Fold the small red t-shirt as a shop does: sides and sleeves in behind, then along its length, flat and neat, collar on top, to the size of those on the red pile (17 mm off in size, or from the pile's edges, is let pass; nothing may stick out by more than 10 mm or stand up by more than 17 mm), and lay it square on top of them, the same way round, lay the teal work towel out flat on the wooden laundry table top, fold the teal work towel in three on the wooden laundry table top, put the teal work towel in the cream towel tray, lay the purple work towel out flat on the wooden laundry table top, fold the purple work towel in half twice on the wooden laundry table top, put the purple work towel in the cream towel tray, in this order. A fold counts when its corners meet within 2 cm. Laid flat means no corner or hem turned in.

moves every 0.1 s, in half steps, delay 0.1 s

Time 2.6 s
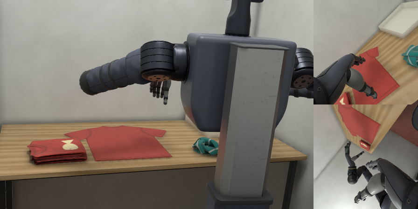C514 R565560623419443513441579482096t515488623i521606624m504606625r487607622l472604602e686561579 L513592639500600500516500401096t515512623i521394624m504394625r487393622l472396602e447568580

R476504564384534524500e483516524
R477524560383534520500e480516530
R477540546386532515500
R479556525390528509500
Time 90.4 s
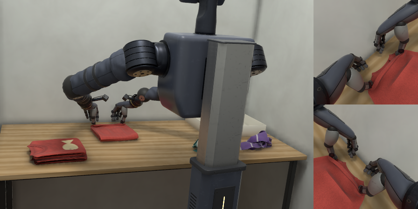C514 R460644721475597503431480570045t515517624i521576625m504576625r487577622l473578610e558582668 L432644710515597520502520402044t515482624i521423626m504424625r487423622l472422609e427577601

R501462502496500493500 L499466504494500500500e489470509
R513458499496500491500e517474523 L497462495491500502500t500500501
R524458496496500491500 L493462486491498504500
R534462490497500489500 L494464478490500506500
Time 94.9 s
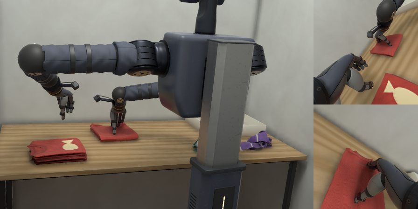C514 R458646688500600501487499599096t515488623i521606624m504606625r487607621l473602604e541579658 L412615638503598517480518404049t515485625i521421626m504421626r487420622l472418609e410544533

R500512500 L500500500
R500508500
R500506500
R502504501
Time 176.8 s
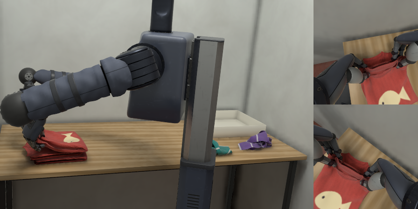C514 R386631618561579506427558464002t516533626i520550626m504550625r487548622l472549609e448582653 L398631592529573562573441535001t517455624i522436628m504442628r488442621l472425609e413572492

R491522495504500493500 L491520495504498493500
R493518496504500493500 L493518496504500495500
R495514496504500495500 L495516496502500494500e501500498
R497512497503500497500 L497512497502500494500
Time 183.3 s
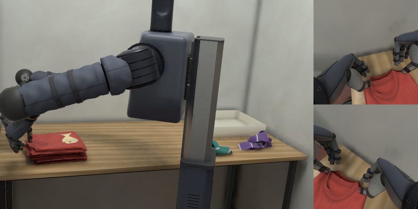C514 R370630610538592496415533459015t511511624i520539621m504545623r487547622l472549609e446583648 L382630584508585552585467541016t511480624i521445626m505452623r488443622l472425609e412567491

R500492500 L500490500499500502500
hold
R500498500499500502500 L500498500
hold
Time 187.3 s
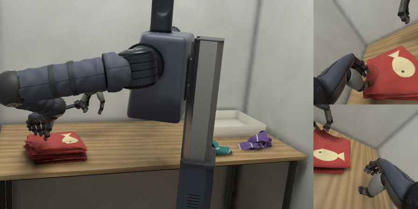C514 R439616658495600500401495512050t515514624i521579626m504579625r487580621l473582609e521524696 L399625597485594530559533427016t511480624i521445626m505452623r488443622l472425609e409558490

R534498522501508502500 L504508509499516510500
R526500518501506502500 L504504507500514508500
R522502512501504502500 L503504505500510506500
R514500508 L499504502501506504500
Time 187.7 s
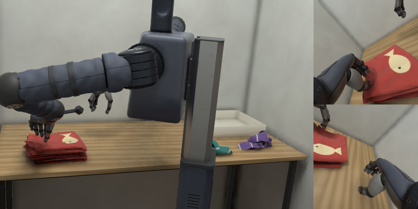C514 R445615662492600501402492517050t515514624i521579626m504579625r487580621l473582609e524518694 L400627599482593532548537420016t511480624i521445626m505452623r488443622l472425609e409559490

R509500505500502500500
L500500500500502500500
hold
hold
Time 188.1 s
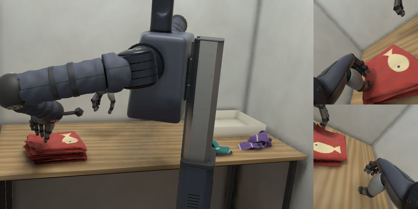C514 R447615663491600501402491518050t515514624i521579626m504579625r487580621l473582609e525517693 L400627599482593533546537419016t511480624i521445626m505452623r488443622l472425609e409559490

hold
Lt504498500i500495501m500499500
Lt528485499i502472503m500488506r499494502l500499500
Lt549466488i504438493m499447509r498476504l497491499
Lt550448471i505425475m499419495r496444497l493478495
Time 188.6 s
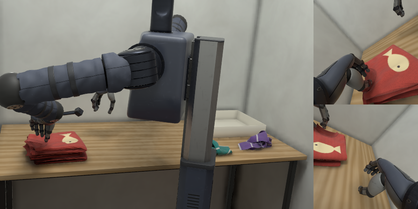C514 R447616663491600501402491518050t515514624i521579626m504579625r487580621l473582609e524517693 L400627599482593533546537419021t529472625i523428629m505444627r487439623l472425609e409559490

Lt525439457i503442469m500419477r496431483l490465486
Lt495446459m501450475r497442474l492467483
Lt484468476l495479486
Lt488488492m500490491r500488489l498491492
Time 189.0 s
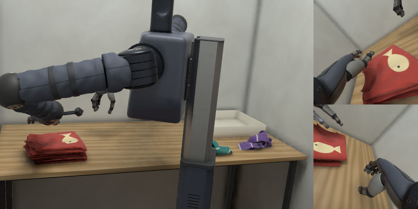C514 R447616663491600501402491518050t515514624i521579626m504579625r487580621l473582609e524517693 L400627599482593533546537419031t565402577i527358599m504354610r483363606l462386594e409559490

Lt495498500i500499499m500494494r500495495l499495495
L500502500l499495494
L500506500502500501500r500499498
L498510501503500503500i500500499m500500499r500498498
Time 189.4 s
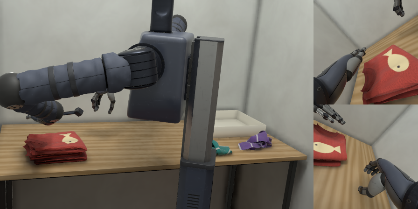C514 R447616663491600501402491518050t515514624i521579626m504579625r487580621l473582609e524517693 L400627599482593533546537419030t556396574i527356597m505347604r482355598l460378586e410560490

L493514502505502504500i500499499
L491520502507504504500i500500499m500500499r500499498e508524494
L491526502507504504500m500501500r500498498e512534493
L491528502509502505500i500501501m500496495e517544490
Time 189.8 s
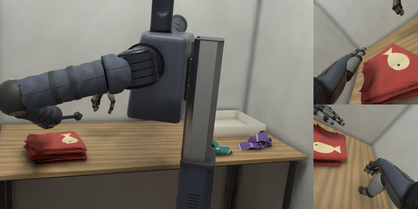C514 R447616663491600501402491518050t515514624i521579626m504579625r487580621l473582609e524517693 L398631600480591537543542420028t556396575i527356597m505351607r483356599l460377585e412566489

L491528502509502505500r500498497e520546489
R500500500 L493528502509504505500r500498498
L495528503509504505500
L496528501509504505500m500501500r499499498
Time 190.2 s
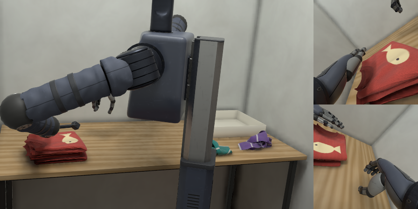C514 R447616663491600501402491518050t515514624i521579626m504579625r487580621l473582609e524517693 L397637601478588543540548422029t556396575i527357597m505349605r483356598l460377585e416576487

L496528499509504505500r499498498
L499530498507502504500m500497496
L501530498505500504500r500499498
L500528500m500494493r500498498
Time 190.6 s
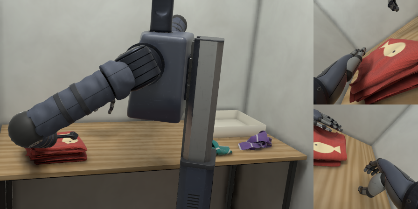C514 R447616663491600501402491518050t515514624i521579626m504579625r487580621l473582609e524517693 L396642601477585548536553424027t556396575i527357597m505352609r482355598l460377585e421584485

L500528500
L500526500r500498497
L500524500m500501500r500498498
L500518500
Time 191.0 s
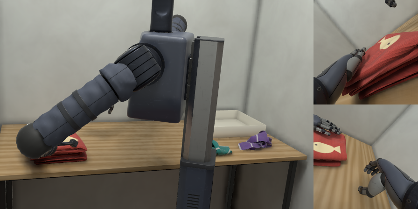C514 R447616663491600501402491518050t515514624i521579626m504579625r487580621l473582609e524517693 L396649601476584549536554424029t556396575i527357597m505349605r482356599l460377585e427592485

L502512501m500497496r500499498
L502510501r500498498
L500510500m500494493
L500508500r500499498
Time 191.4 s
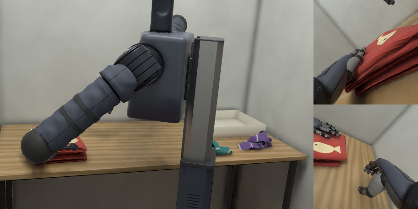C514 R447616663491600501402491518050t515514624i521579626m504579625r487580621l473582609e524517693 L396652601476584549536554424028t556396575i527357597m505351607r482356599l460377585e429595486

L500510500r500498498
L500510500m500501500
L500508500r500499498
L500506500t500499500m500497496r500498498
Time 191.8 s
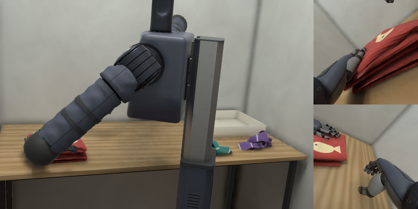C514 R447616663491600501402491518050t515514624i521579626m504579625r487580621l473582609e524517693 L396654601476584549536554424028t556396574i527357597m505351608r482355598l460377585e430596486

Le498498501
Lm500494493r500498497
L498500499r500498498
hold
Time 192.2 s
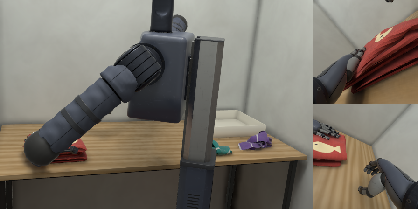C514 R447616663491600501402491518050t515514624i521579626m504579625r487580621l473582609e524517693 L396654601476584549536554424028t556396574i527357597m505350606r483356599l460377585e429596487

L499502498m500501500r500499498
L500506500r500498498
L500506500m500501500
Lm500495493r500499498
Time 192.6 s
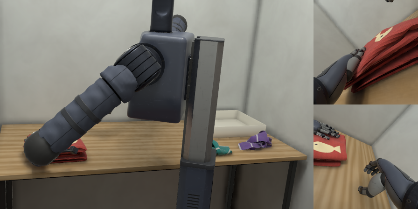C514 R447616663491600501402491518050t515514624i521579626m504579625r487580621l473582609e524517693 L396655601476584549536554424026t556396574i527357597m504352609r483356599l460377585e430596487

L498504499m500493492r499498498
Lm500493491
Lm500496495r500498497
L498506499t499500500m500501500r500498498
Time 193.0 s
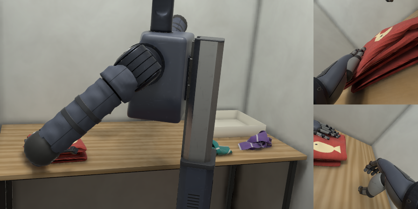C514 R447616663491600501402491518050t515514624i521579626m504579625r487580621l473582609e524517693 L396655601476584549536554424029t556396574i527357597m504348604r482355598l460377585e430596487

L498508499
L500510500m500501500r500499498
Lt500500501m500495494r500498498
Lm500494492
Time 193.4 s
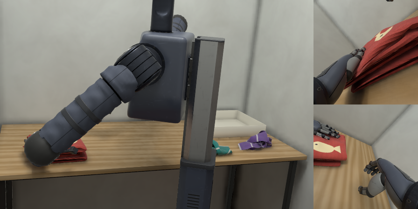C514 R447615663491600501402491518050t515514624i521579626m504579625r487580621l473582609e524517693 L396655601476584549537554424026t554396574i527357597m505352608r483356599l460377585e430596487

Lm500494492r500499498
Lm500500499r500498498
L498506499
L498504499m500501500r500498497
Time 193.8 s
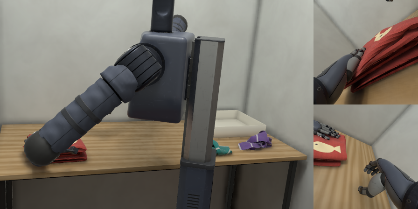C514 R447615663491600501402491518050t515514624i521579626m504579625r487580621l473582609e524517693 L396655601477584549537554424028t555396575i527357597m505349605r483356599l460377585e430596487

L498498499500500500500m500495494r500498498
L499488498m500494492
L499478498500500500500m500494492r500499498
L500472500498500499500t500501500m500500499r499498498
